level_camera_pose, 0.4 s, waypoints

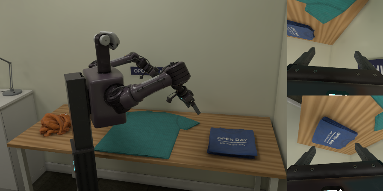R 258 653 1572, 50 85 17, -33 1 94, 110. L 117 630 2093, 75 66 -5, 4 4 100, 110. Base. Camera 938, -2 33 94, 100 5 0
R564663643550585517467501594110 L529657773575566495504504600110 B500500500

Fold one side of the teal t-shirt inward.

L555680765589545507492499600110
